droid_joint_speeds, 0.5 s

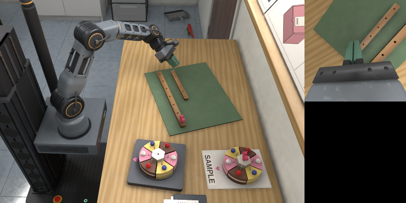R joints -43 24 94 -53 54 -84, 532 271 81, 65 -28 -70, -40 -92 0, 1. Torso joints 283. Base. Camera 467 -886 1002, -3 70 -72, 100 4 0

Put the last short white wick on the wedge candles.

[0.44, -0.62, 0.76, -0.62, -0.61, 0.17, 1.00, 0.000, 0.000, 0.000, 0.000]
